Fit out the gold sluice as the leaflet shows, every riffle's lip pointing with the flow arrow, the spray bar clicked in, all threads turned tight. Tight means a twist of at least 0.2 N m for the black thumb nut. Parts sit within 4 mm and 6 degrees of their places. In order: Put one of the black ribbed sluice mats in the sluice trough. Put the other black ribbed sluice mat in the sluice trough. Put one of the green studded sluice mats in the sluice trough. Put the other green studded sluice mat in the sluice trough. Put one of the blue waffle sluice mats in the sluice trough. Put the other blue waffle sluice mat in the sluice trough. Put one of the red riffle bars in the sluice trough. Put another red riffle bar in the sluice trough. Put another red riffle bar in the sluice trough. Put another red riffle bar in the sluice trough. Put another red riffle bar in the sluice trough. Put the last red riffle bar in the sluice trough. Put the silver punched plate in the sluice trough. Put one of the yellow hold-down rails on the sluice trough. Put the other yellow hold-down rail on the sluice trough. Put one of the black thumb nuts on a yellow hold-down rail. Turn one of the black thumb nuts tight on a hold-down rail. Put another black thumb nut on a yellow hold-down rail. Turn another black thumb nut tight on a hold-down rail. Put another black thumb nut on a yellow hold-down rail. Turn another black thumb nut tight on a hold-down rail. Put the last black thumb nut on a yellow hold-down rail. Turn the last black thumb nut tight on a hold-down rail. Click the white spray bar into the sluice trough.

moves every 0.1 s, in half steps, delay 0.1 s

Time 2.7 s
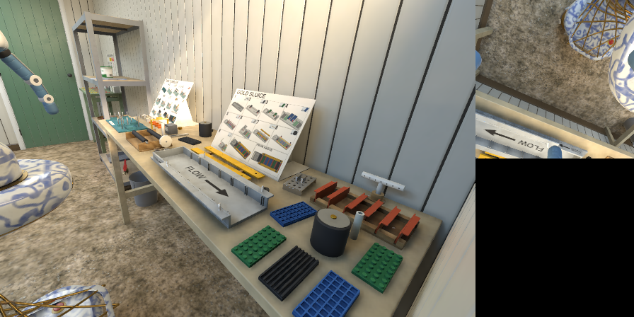C522 R404516336499600501438499579142t500418647i571541647m429541647e324451343

hold
R500498500500502500500
R504492499499508499500
R513480496494520497500
R521468497490532495500
R530456497488546492500
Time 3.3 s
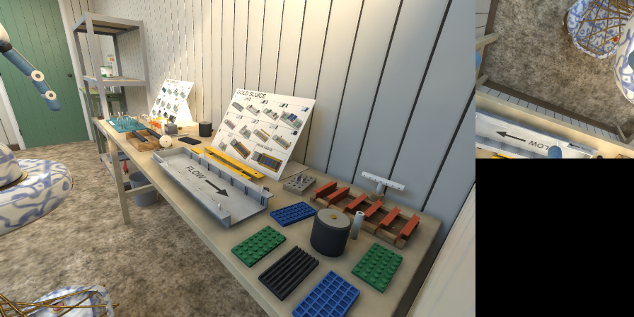C522 R406513335501600498447502585142t500418647i571541647m429541647e325450345

R538450497485556490500e530476559
R550444500485566487500e544476571
R561444507485574484500e557480573
R572450510485580481500e569484572
R584462512487584480500e585490568
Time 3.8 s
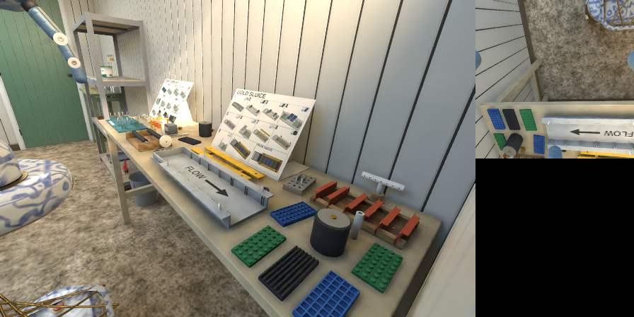C522 R419499335506598482506518598142t500418647i571541647m429541647e335444361

R598476515488588478500
R607496515491588476500
R611518511495588474500e613522531
R613540504501588475500e616534510
R613562493507588475500e618544495
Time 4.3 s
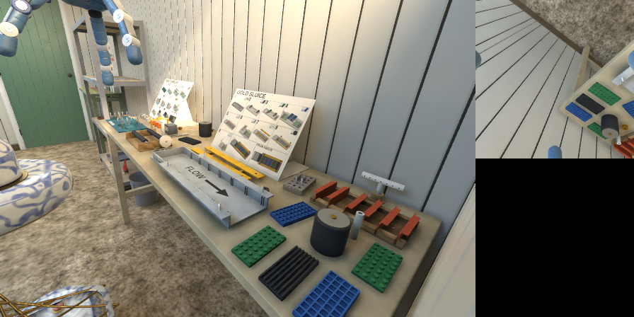C522 R446497338503595470580516558142t500418647i571541647m429541647e363445377

R608578490509586475500e611552482
R598590482512584478500e602558466
R586596472516582479500e591562454
R573598467519580482500e578564446
R559596467520574484500e563562442
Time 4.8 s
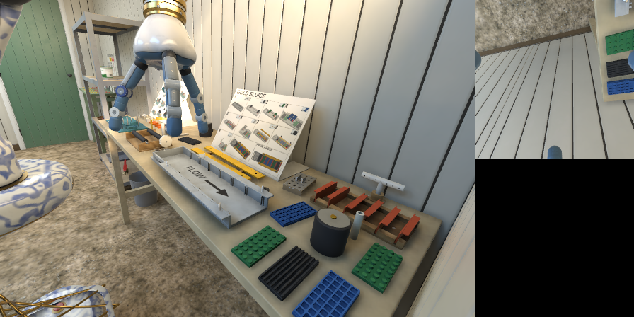C522 R473520334498598479598498482142t500418647i571541647m429541647e393461370

R547588465519568488500e546560444
R535576467517560489500e536554448
R527562470516550491500e524544453
R518548475513540493500e517534462
R511532482510528496500
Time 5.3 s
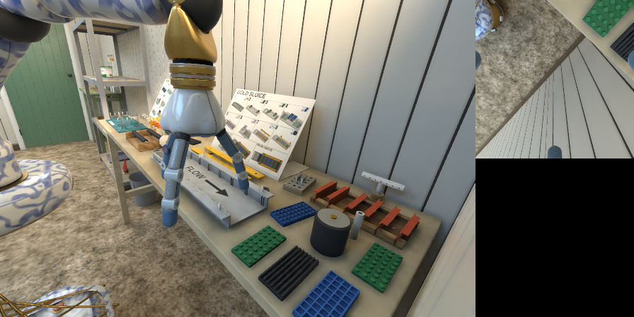C522 R483541326499600496572498431142t500418647i571541647m429541647e407477356

R507518490506516497500
R502506496503506497500
R500500500
hold
hold
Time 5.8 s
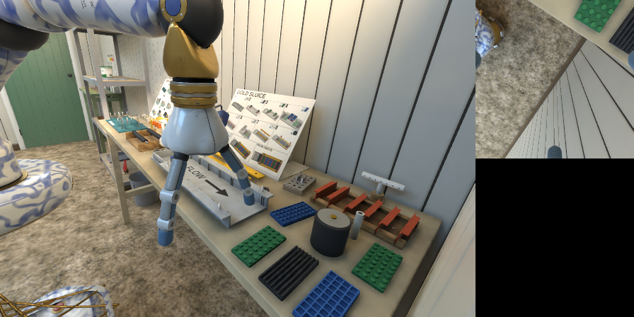C522 R485544324500600500564500423142t500418647i571541647m429541647e408481352

R500498500
R500490500e500492497
R500474500e500474497
R500458500e500460500
R500450500e500458500
R500450500e500460500
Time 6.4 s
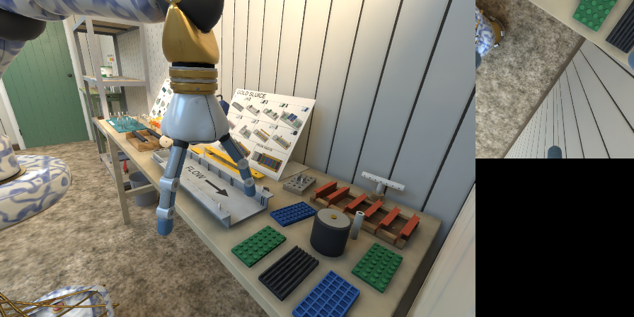C522 R485539324500600500564500423142t500418647i571541647m429541647e408476352

R500456500e500460500
R500462500e500460500
R500472500e500460500
hold
hold
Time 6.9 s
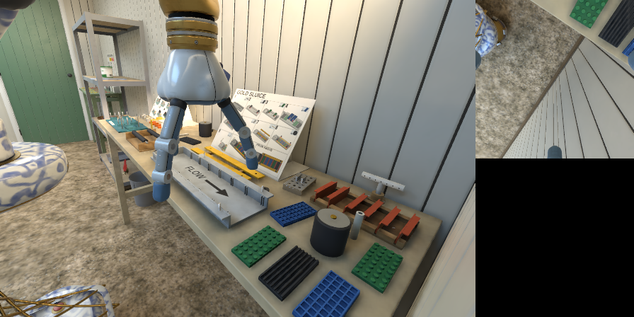C522 R485528324500600500564500423142t500418647i571541647m429541647e408465352

hold
hold
hold
B501499500
B506494501
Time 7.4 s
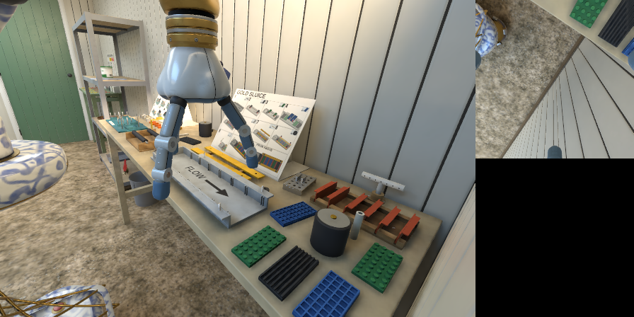C522 R485528324500600500564500423142t500418647i571541647m429541647e408464352

B514486502
B523478503
B531471504
B535466505
B538463505
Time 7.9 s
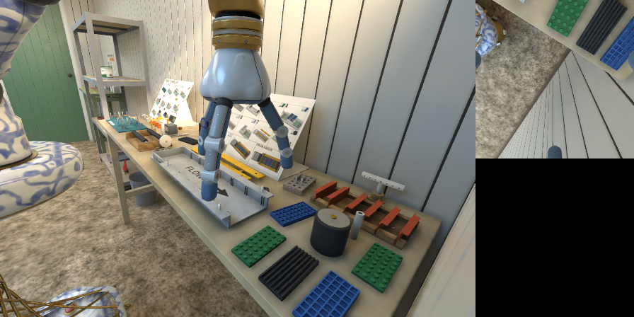C522 R501528324500600500565500424142t500418647i571541647m429541647e422464352

B539462505
B536465505
B530471504
B522478503
B513487502
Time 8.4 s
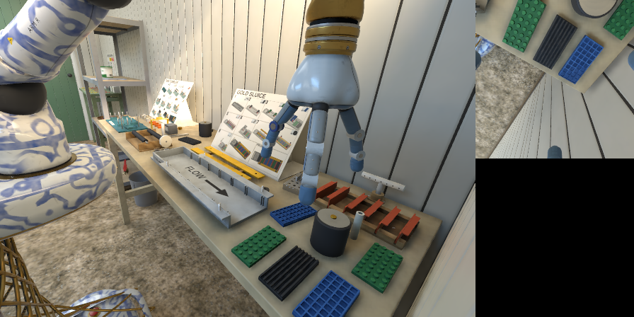C522 R527528325500600500566500425142t500418647i571541647m429541647e448464350

hold
hold
hold
hold
hold
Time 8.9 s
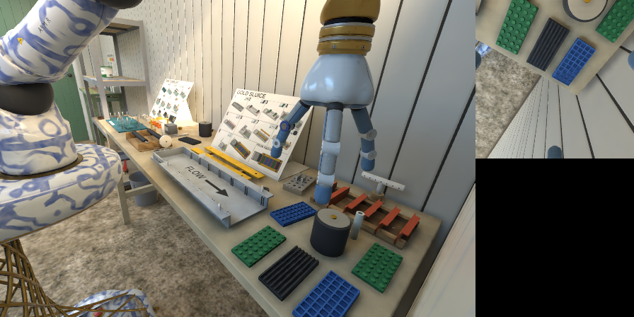C522 R530528325500600500567500425142t500418647i571541647m429541647e453464350

hold
R500508500t500504500i496498500m504498500
R500518500t500510500i491495500m509495500
R500524500t500512500i490494500m510494500
R499530499t500510500i491495500m509495500
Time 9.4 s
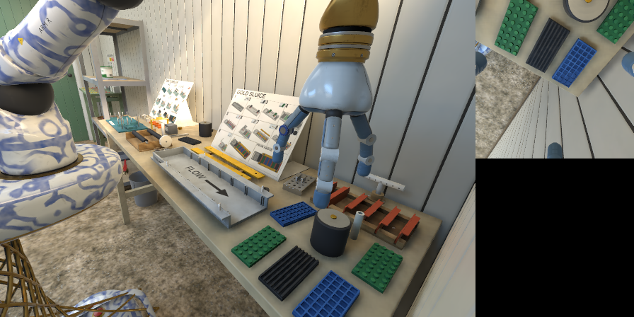C522 R530530325500600500567500425132t500426647i564537647m436537647e453464350

R499538499t500507500i491495500m509495500
R499542499t500505500i491495500m509495500
R499544501t500505500i491495500m509495500
R499544501t500506500i491495500m509495500
R499544499t500507500i497498500m503498500
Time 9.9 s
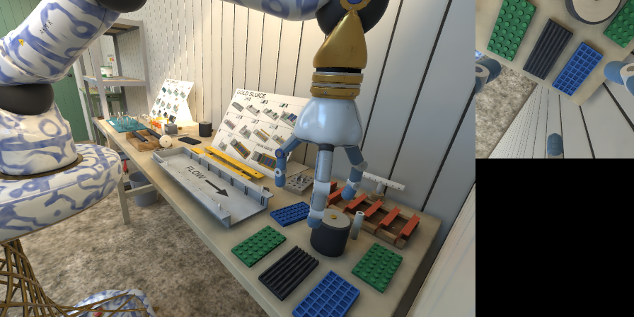C522 R530541325500600500567500425103t500437647i550529647m450529647e454465350

R499544499t500508500i497498500m503498500
R499544499t500502500i499500500m501500500
R497546500t500503500i489494499m511494499
R497546500t500499500i499499500m501499500
R499544499t500504500i501500500m499500500
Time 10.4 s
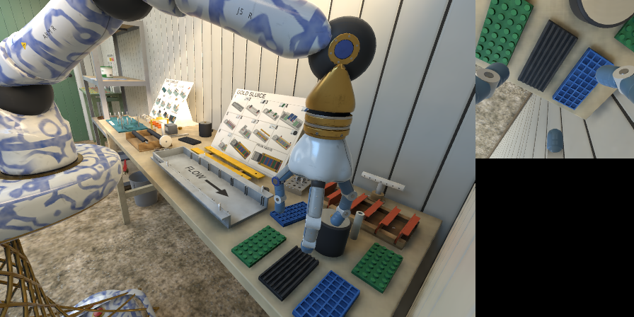C522 R529554325500600500566500425086t500444647i542525647m458525647e455468350

R500540500i503502500
R500540500m499501500
R500534500
R500528500
R499520501
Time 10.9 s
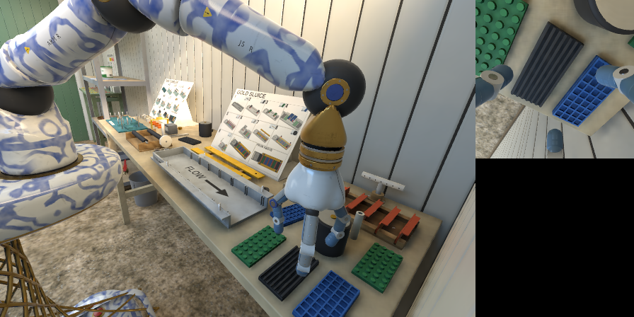C522 R529564324500600500566500425088t500448647i545526647m455526647e458472349

R500514500
R500508500
hold
hold
hold
R496514498
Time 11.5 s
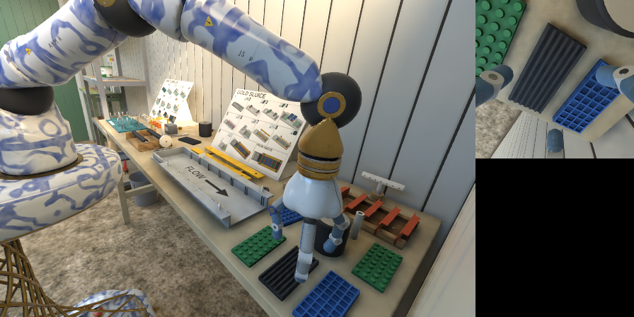C522 R529567324500600500566500425088t500448647i545526647m455526647e458474349

R494530497500502500500
R493534495500504500500
R492530497
R496518498
hold
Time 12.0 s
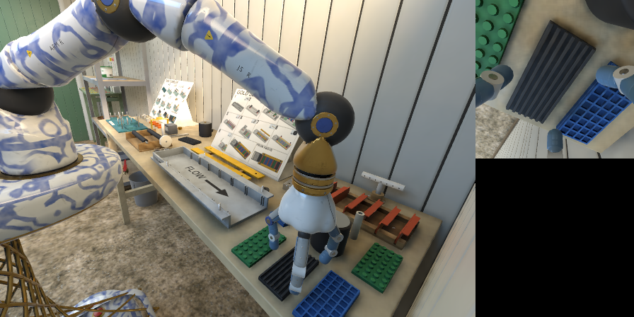C522 R528574324500600500565500424088t500448647i545526647m455526647e459476348

hold
hold
R500504500499500499500
R500510500
R500518500
R500524500
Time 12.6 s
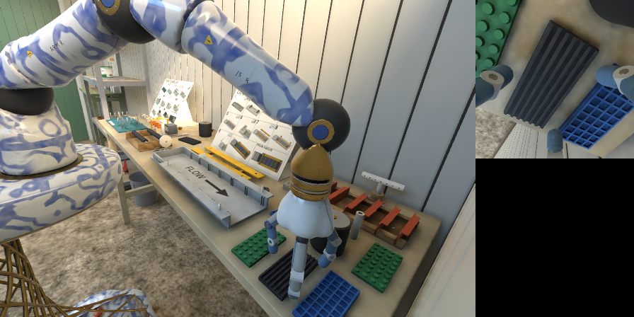C522 R528576324501600500565499424088t500448647i545526647m455526647e459476348

R500518500
hold
R500502500
hold
Rt500502500i498498500m502499500
Rt500508500i493496500m507496500
Rt500512500i490494500m510494500
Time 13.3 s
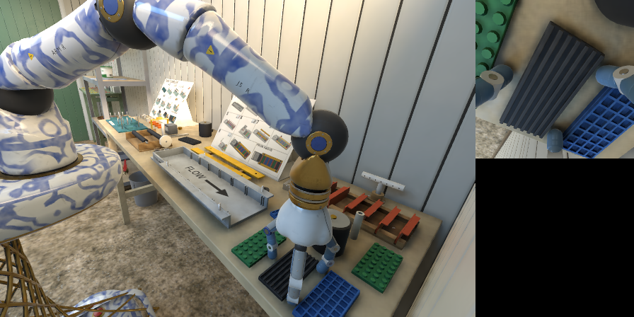C522 R528579324500600500565500424087t500448647i544526647m455526647e460478348

Ri496497500m504497500
Rt500505500i496497500m504497500
Rt500503499i497498499m503498499
Rt500506498i492495498m508495498
Rt500509498i490494498m510494498
Ri492495499
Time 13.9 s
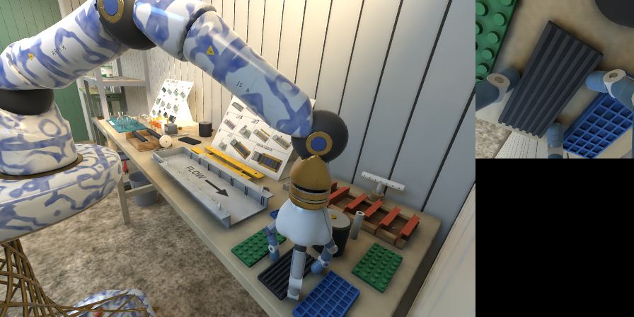C522 R528579324500600500565500424068t500454646i535521646m466521646e460478348

Rt500510499i493493499m506495499
Ri495493499m503495499
hold
Ri496492499m503494499
R500498500
R500480500
R500454500i497492498m502494499
R500422500
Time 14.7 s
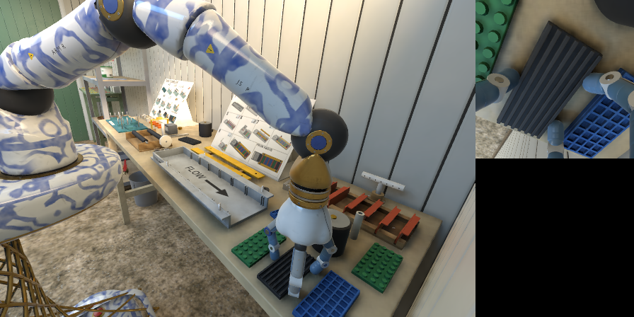C522 R528578324501600500565499424064t500454647i532520646m468520646e460477348

R500402503
R494404514
R485420531504502502500i498492499m501494500
R469452558506502503500
R454484586504500504500
